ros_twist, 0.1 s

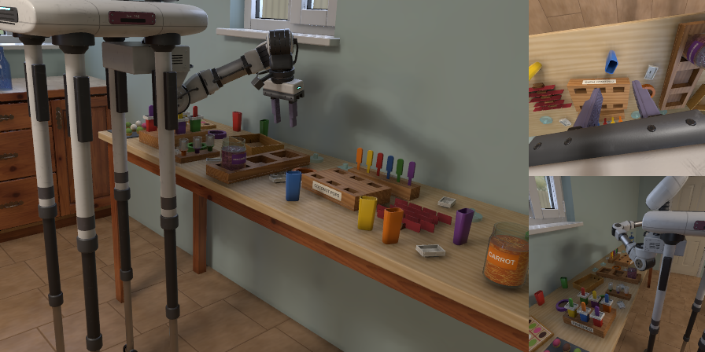R 322 -452 1112, 21 5 -98, -12 99 3, 47. Base. Camera -689 -1454 1407, 65 69 -31, 74 -67 4

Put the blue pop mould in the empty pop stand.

twist: {linear: {x: 0.083, y: -0.022, z: -0.089}, angular: {x: 0.00, y: 0.21, z: -0.65}}
gripper: {position: 0.047}
cmd_vel: {linear: {x: 0.000, y: 0.000}, angular: {z: 0.00}}
